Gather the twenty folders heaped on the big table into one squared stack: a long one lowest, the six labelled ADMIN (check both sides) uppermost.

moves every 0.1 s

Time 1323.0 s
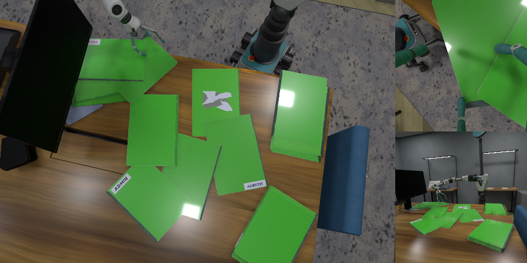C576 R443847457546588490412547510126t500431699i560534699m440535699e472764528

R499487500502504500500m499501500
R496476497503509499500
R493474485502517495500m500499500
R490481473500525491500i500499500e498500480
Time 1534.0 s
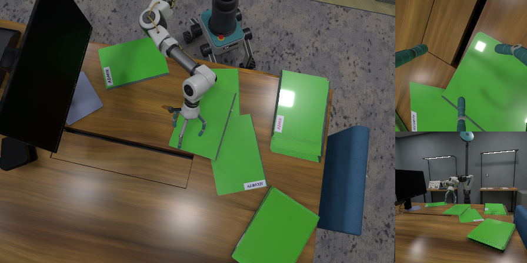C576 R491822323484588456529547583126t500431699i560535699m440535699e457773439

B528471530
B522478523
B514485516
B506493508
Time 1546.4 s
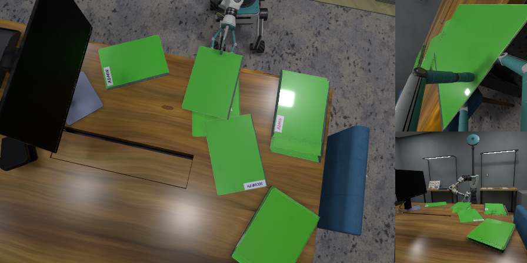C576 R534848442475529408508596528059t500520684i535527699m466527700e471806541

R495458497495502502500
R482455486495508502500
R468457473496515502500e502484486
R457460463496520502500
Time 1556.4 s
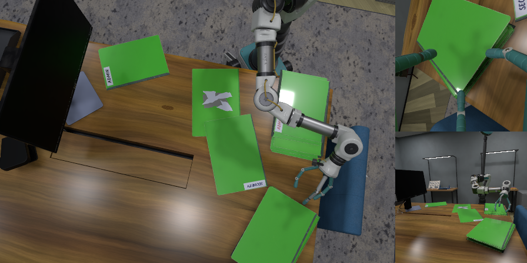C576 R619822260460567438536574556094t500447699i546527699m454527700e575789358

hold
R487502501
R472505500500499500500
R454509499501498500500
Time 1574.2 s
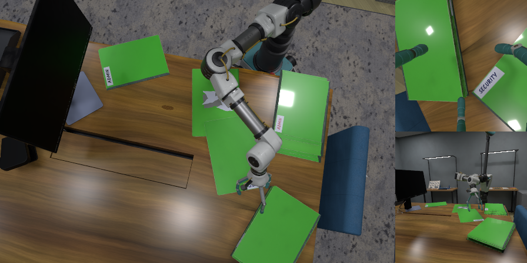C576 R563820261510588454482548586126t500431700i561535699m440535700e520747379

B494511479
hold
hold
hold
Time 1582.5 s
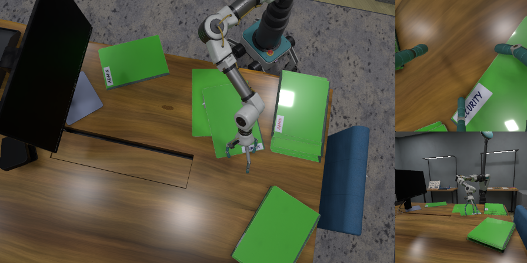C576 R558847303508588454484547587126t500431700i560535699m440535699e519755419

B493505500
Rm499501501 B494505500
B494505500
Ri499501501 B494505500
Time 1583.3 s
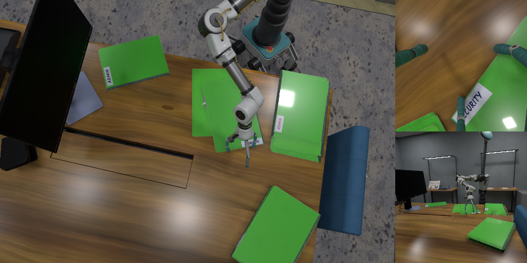C576 R558847310508588453484547587125t500431700i559534700m440534700e519755426

Rm500502499 B496503500
Ri500503499 B496503500
Ri500503499 B497502500
B497502500
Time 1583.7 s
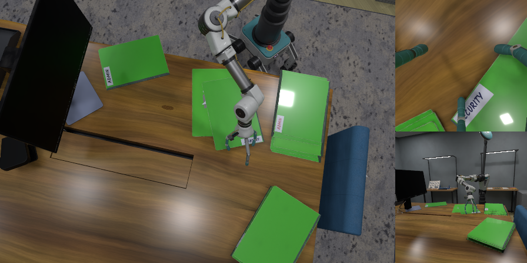C576 R558847312508588453484547587125t500431700i560535700m440535699e519755428

hold
Ri501502500 B498501500
hold
B499501500
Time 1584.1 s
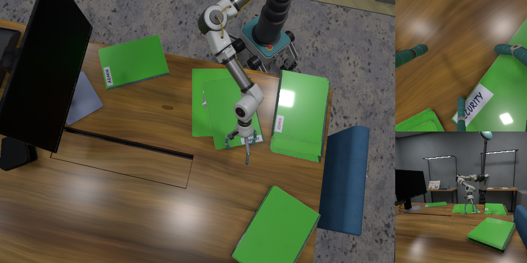C576 R558847313508588454484547587126t500431700i560535699m440535699e519755429

hold
Rm499501501 B498501500
B496503500
B495505500
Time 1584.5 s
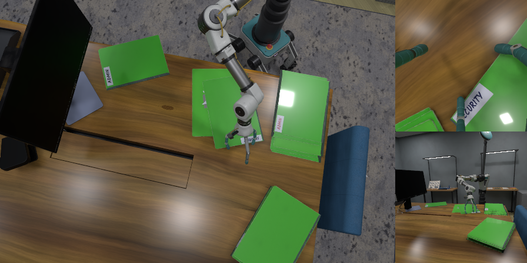C576 R558848314509588454484547587125t500431700i560534700m440534700e519755430

B494505500
B494504500
B495503500
hold
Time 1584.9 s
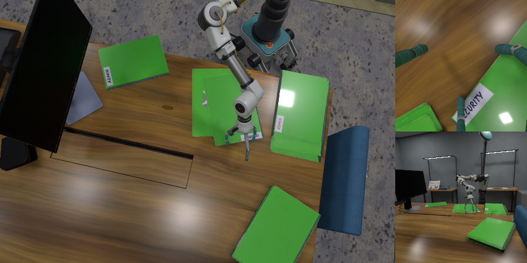C576 R558847317508588453484547587126t500431700i560535700m439534700e519755433

hold
Rm500502499
hold
hold
Ri500500499
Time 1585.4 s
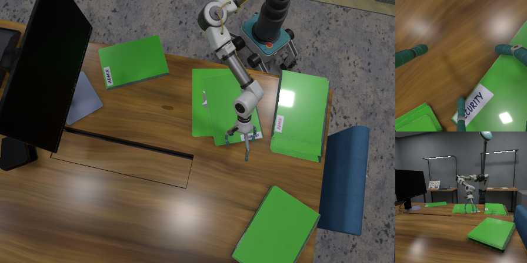C576 R558847317508588454484547587126t500431700i560536699m439535699e519755433

hold
Rm501501500
Ri500499501
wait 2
R500501501500500500500
hold
R500500502m501501501
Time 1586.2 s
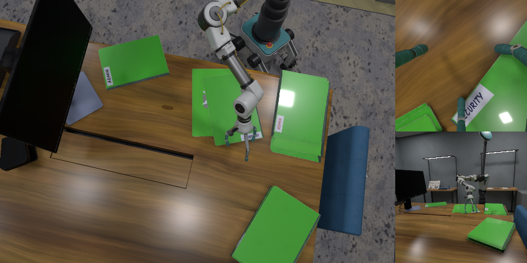C576 R558848317508588454484547587126t500431700i560535700m440535699e519755433

R501499509m501500501
R501499519499500501500
R501498527499500502500
R502498530499500503500
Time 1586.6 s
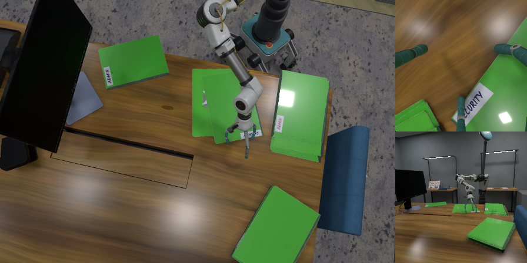C576 R558847321507588453484547587125t500431700i560534700m441534700e517750435

R502499531
R502500531
R501500532
R500501533501500499500m499501499
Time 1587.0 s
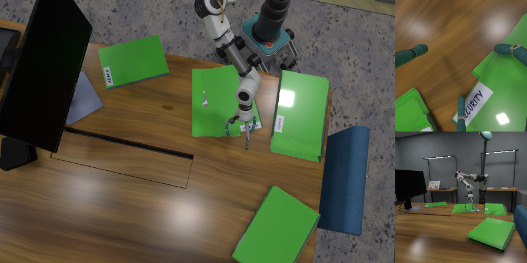C576 R558847331506588453483547586125t500431700i560534700m441535700e516741439

R499501537
R500501541
R500500541
R501499536500500499500i500502500m500499500
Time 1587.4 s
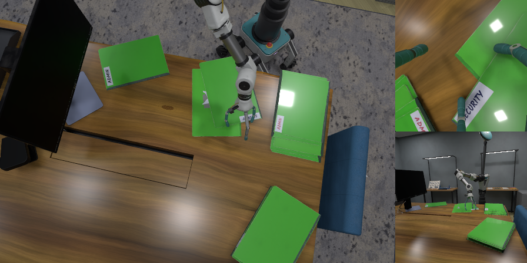C576 R558847344506588453483547587125t500431700i560533700m440535699e514732444

R500491526500501499500
R502482517500502498500i500502499
R515477515496499498500e495489515
R534480520491495497500i501500500e489501518
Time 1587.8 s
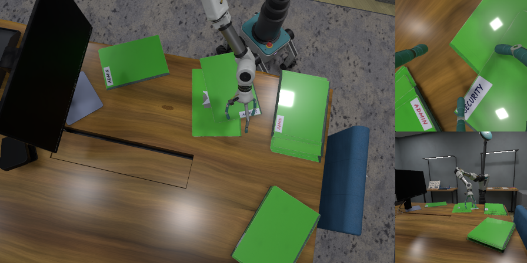C576 R559842350507588452485548586126t500431700i560535699m440534699e513726449

R553489526486490496500i500499500e483519517
R565497530483487495500e482532513
R573502532482485494500e484541506
R575503532481484493500
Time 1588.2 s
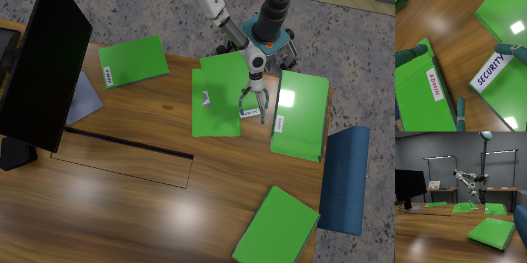C576 R579839358518577439477563574125t500431700i560535699m440534699e508735454

R576503532481483492500
R576504532481483491500
R574505531482483490500
R571505530483483490500
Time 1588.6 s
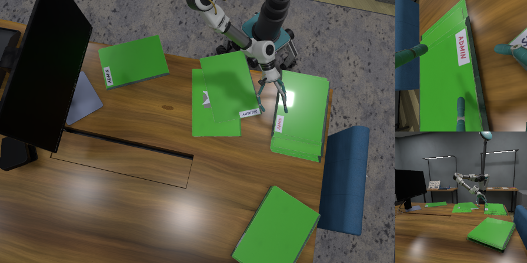C576 R605839368536561429472580554125t500431700i560534699m440534699e508749449

R560504526486485491500
R547502520489489493500
R530501513493493495500
R516500507496496497500
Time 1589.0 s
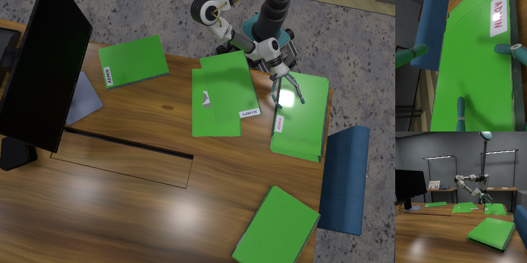C576 R623839375551547428473588538125t500431700i560534699m440534699e512758441

R505500503
hold
hold
hold
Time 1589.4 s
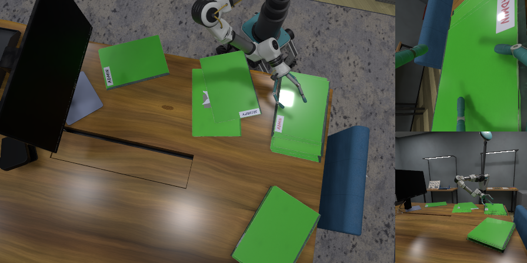C576 R625839376553545428473589537125t500431700i560534699m440534699e513758440

hold
hold
R500500500
hold
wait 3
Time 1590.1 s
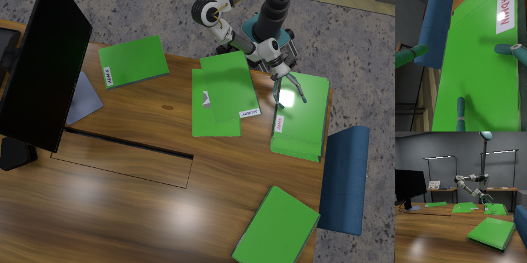C576 R624839375553545428473589537125t500431700i560534699m440534699e513758440

B495501495
B485504484
R500499503 B473507472
B462510460
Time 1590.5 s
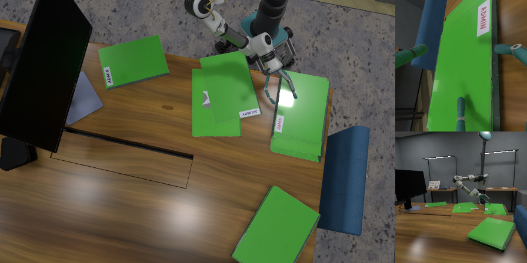C576 R611839383548545425476589538125t500431700i560534699m440534699e506758451

B453513450
B446516443
B441517439
B440518437
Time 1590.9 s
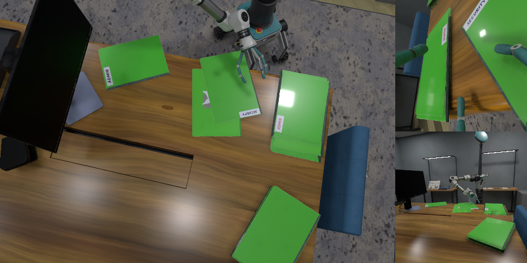C576 R575839411534545418483589542125t500431700i560534699m440534699e484758494

B441517437
B444516440
B450514447
B459512456
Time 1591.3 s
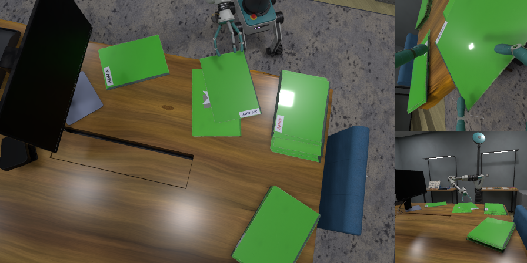C576 R545839444519545413490589544125t500431700i560534699m440534699e469758543

B469509467
B480505479
B492501491
hold
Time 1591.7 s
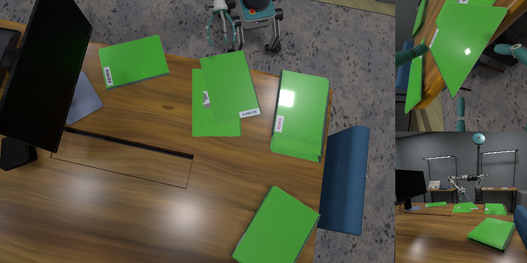C576 R537839456515545412493589544125t500431700i560534699m440534699e466758564

hold
hold
hold
hold
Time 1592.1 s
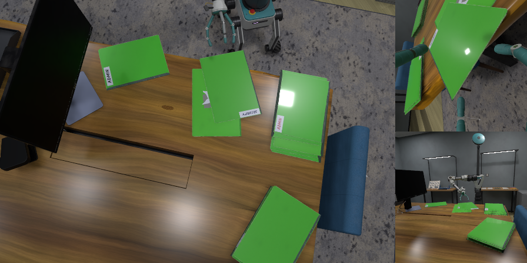C576 R536839455515545412493589545125t500431700i560534699m440534699e466758563

hold
hold
hold
R498512499496499500500t500505500i494497500m506497500
R496524496492498499500t500511500i489494500m511494500
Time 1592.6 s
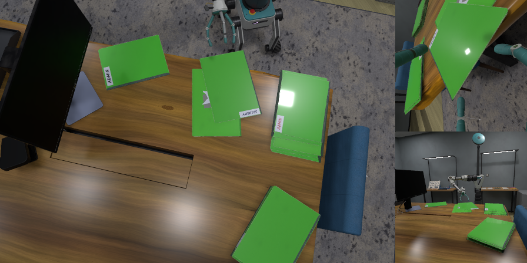C576 R537840455515544412493590544123t500432700i559534699m441534699e466758563

R494535494489497498500t500512500i489493500m511494500
R494538492488496498500t500512500i489493500m511494500
R497532489490497498500t500512500i489494500m511494500
R500522484493497499500t500512500i489494500m511494500
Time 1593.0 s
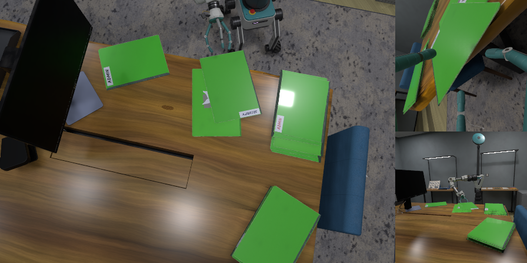C576 R535851451519532407493595532090t500448700i544525699m455526699e468766555

R503511480t500512500i489494500m511494500
R504504478t500504500i495497500m505497500
R505501478t500515498i481489497m519489497
R506500479t500503500i499499500m502499500
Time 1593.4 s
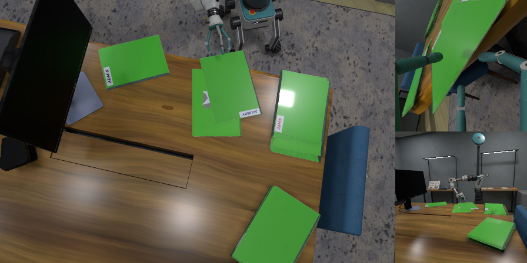C576 R536853444521529407493596529064t500460699i532519699m467519699e470770549

R506497481t500513498i486492498m514492498
R504493485t500495501i508505502m492504502
R503491492
R502490497
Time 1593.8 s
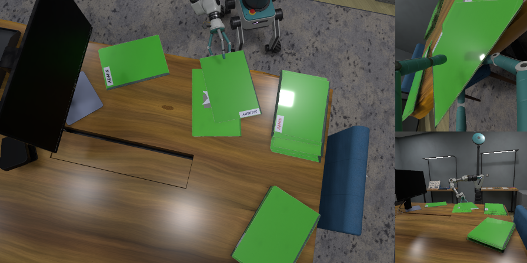C576 R537852438521529407493596529059t500463699i530518699m469517699e471771547

R501492500m497502500
Ri501500500
hold
hold
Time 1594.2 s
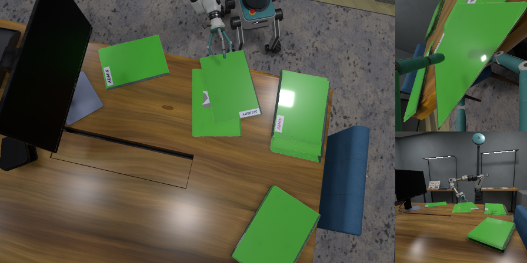C576 R537850438520530407493596529065t500461700i533520700m467520699e470770548

hold
Rt500511501
Rt500520497
Rt500522495
Rt500521494
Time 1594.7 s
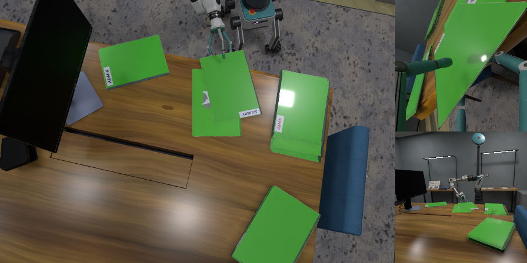C576 R537850438520530407493596529052t500480697i533520700m467520699e470770548

Rt500520494
Rt500517495
Rt500516495
Rt500514495
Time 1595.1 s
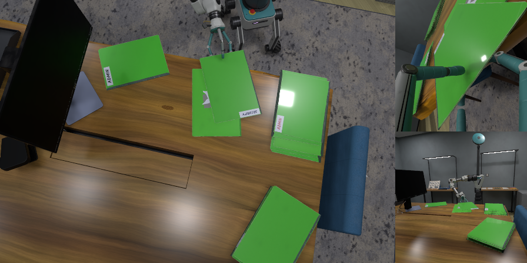C576 R537850438520530407493596529041t500503690i533520700m467520699e470770548

Rt500513496
Rt500513495
Rt500513495
Rt500514493
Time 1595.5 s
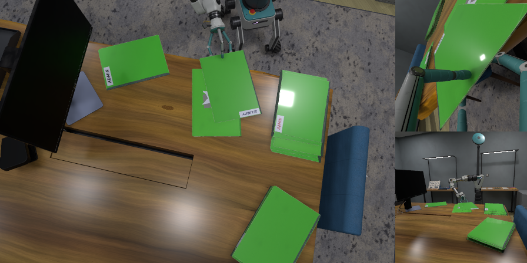C576 R537849438520529407493596529050t500514687i534523700m467522699e470770548

Rt500515491
Rt500517489
R501496501t500518488
R501488501t500518488
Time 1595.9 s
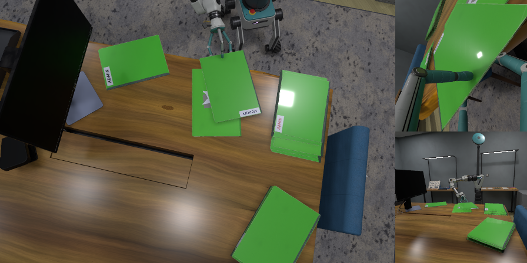C576 R537849438520529407493596528055t500518686i534525700m466525699e470770548

R500476501498501499500
R498463499495502498500
R489457491494506498500
R475459477495514499500
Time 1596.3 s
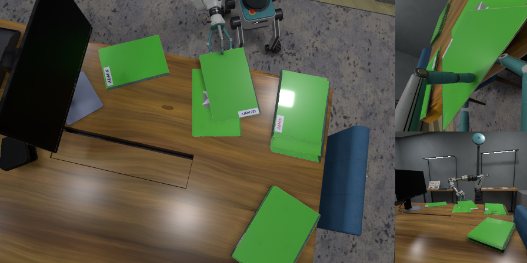C576 R536839437518526405495597526061t500521684i534529700m466529699e469766552

R462464466496521500500
R454469459497526500500
R451472456498528500500
R450473455498529500500
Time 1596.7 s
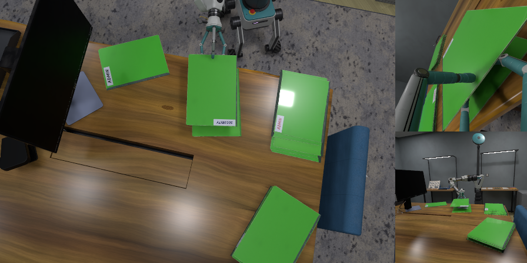C576 R520827424493523403502597523061t500521684i534529700m466529699e470767549

R449474454498529501500e513511468
R448477453498530501500e517511461
R448481452498530501500
R447487450499530501500
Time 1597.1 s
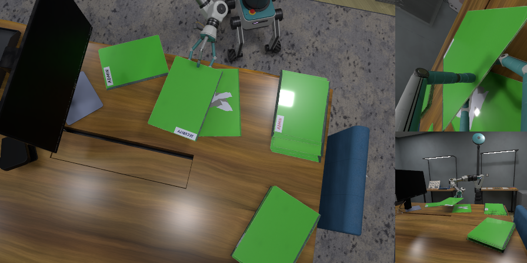C576 R500820408462521410509598520061t500522684i534529700m466529699e475771538

R446496449499531501500
R446503449499531501500
R447510450499530501500
R449514451499529501500e559523439
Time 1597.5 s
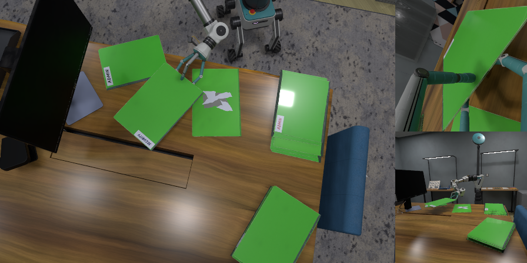C576 R480820391433521429514598515061t500521684i534529700m466529699e487778520

R455515458499525500500
R465511467499520500500
R477506479499514500500
R488502490
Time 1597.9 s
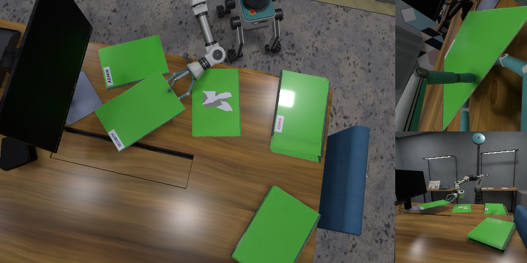C576 R465825380418521448518598511061t500521684i534529700m466530699e505784504

R496500497499503501500
hold
hold
hold
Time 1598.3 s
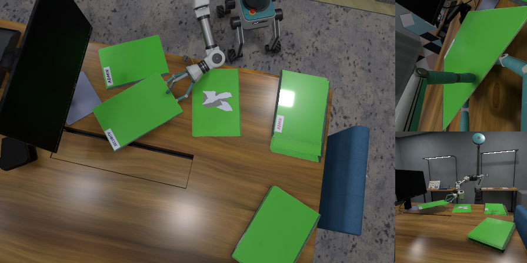C576 R464825379416521450518598510061t500521684i534529700m466529699e508785502

hold
hold
R501499502
R501498503
